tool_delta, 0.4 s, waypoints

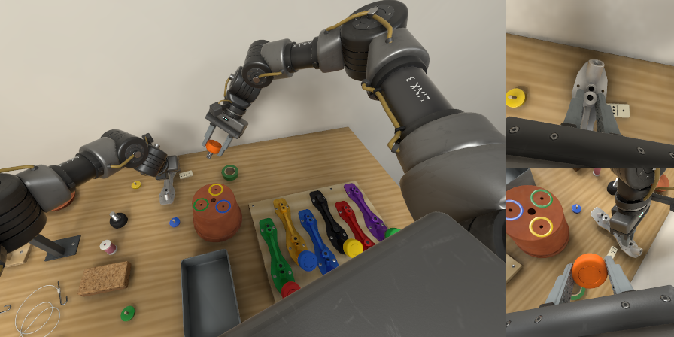R -121 466 485, -49 82 -30, -83 -35 43, 47. L -305 595 508, -14 82 55, 98 3 21, 19. Base. Camera 624, 0 76 65, 100 0 0

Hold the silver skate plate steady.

R501500500500500500489 L484508483478494529489 B500500500
